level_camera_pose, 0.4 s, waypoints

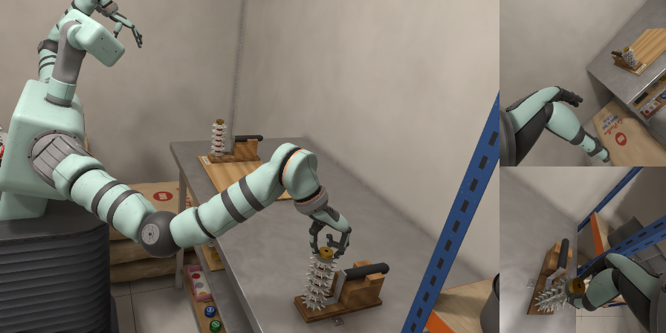R 208 457 604, 0 100 0, 99 0 -15, 18, tips 14 18 104, 12 61 105, 5 37 59. L -444 245 1481, 0 100 0, -92 0 -38, 81, tips 13 10 103, 18 -89 104, 3 -89 105. Base. Camera 619, 5 43 90, 99 -11 0
R552614401500600500599500485018t500500500i500500500m500500500 L389561620500600500408500462081t500500500i500500500m500500500 B500500500

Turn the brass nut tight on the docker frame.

R552614401500600500599500486008t482508500i517493500m500500498
